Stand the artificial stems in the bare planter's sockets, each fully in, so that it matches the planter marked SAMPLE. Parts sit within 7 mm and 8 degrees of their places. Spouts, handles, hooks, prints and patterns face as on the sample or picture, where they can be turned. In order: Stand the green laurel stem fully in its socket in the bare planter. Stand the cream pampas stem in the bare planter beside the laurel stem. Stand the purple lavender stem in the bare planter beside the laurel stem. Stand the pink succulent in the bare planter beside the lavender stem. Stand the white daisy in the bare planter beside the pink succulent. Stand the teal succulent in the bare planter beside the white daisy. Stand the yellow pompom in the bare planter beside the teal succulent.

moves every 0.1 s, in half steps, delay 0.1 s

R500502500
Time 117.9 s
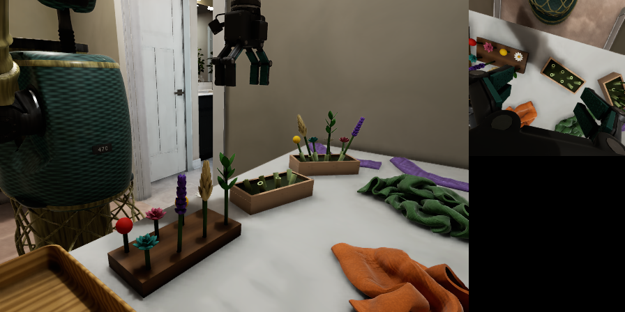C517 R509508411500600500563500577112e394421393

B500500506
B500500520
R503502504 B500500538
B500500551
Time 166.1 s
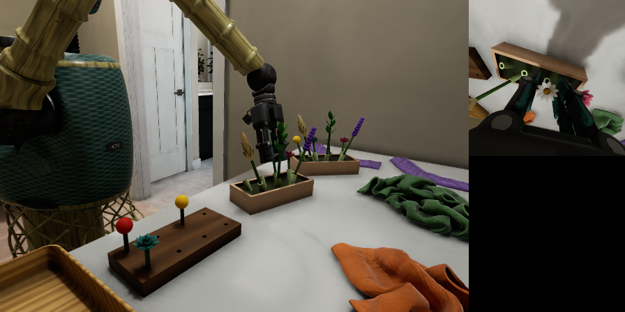C517 R532557437515591462584509553033e435432424

Re498498498
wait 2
R500502500
R500502500500500500509
hold
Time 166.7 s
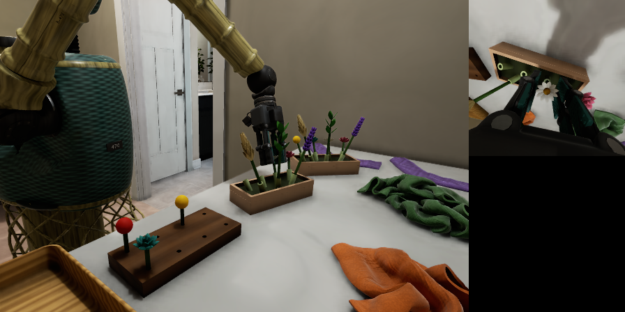C517 R532558437515591461584509553033e436432424

hold
hold
R500500502
R499490504
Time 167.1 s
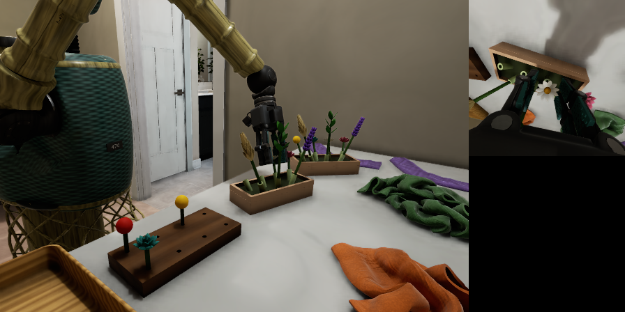C517 R532558437515591461584509553042e436432424

R496478509
R488466514
R479458516e465474496
R454458504e449464487
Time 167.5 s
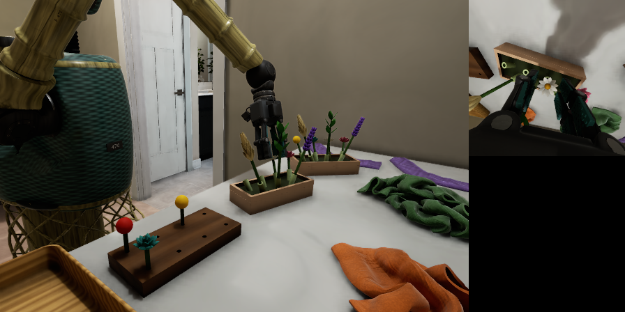C517 R531554438515591461584509553042e433430424

R428466487500500500508e433456480
R415476467e424454473
R410482454e420456466
R414488441e423462457
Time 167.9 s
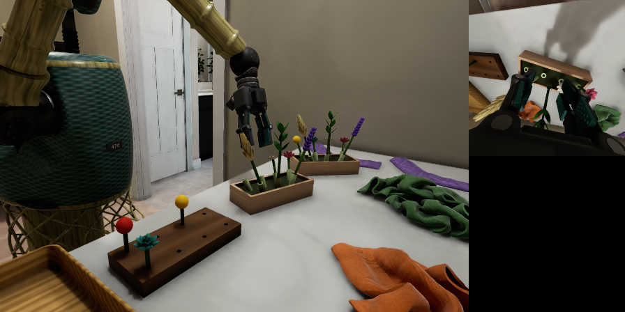C517 R517545436516591461584508553050e420421421

R420492433e426470453
R429496426e430478450
R434496417e431482446
R441496413500500502500e434488439
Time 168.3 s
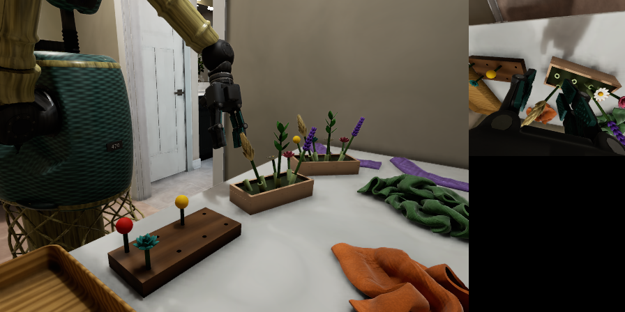C517 R500543421516591462584508553050e404415411

R449498410504502501500e436494431
R454498407507504503500e438502420
R458498404509506504500e439510412
R464500403511508504500e440516407
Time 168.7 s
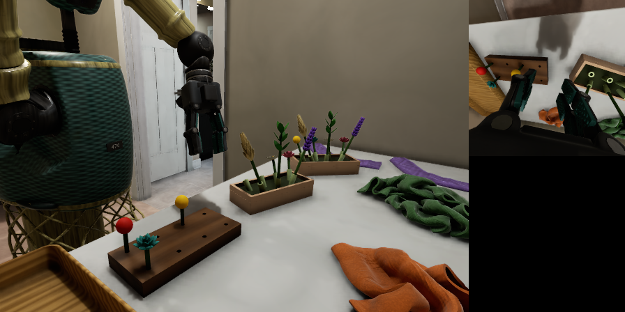C517 R488542401515592464585507553050e390413395

R468502402513508504500e440522405
R470504402515510503500e440530407
R471504402515510503500e442536409
R475506401515510503500e447540412
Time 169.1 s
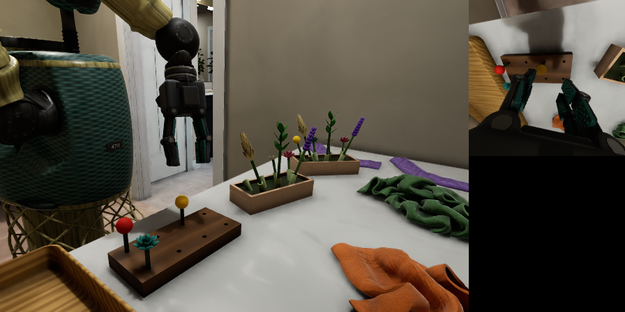C517 R481542379510596474588504548050e378419374

R475510401517510505500e452544417
R475516401518510507500e457548421
R476522405517512505500e462552428
R480532416517512505500e474550436
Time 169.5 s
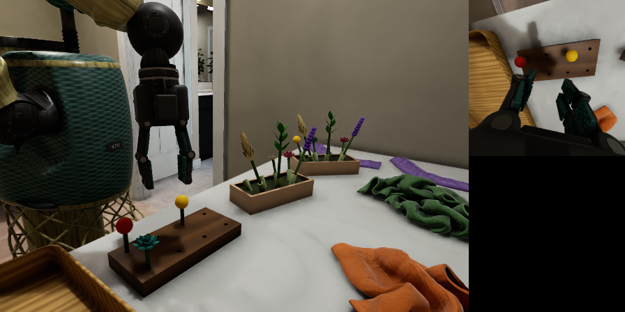C517 R475543357505599487591501542050e367429354

R483538432516510507500e486546446
R490538459511508506500
R495530485505504503500
R498514498502502500500
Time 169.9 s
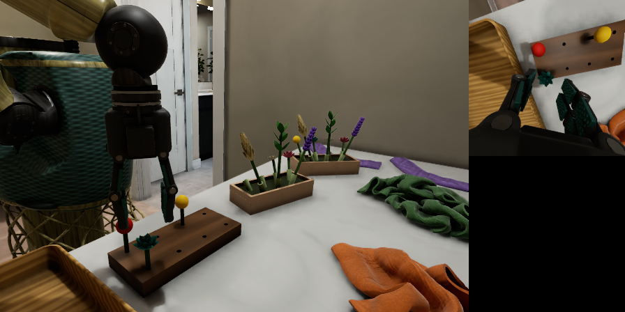C517 R472551341500600499594500535050e364440341

R500504502
hold
hold
hold
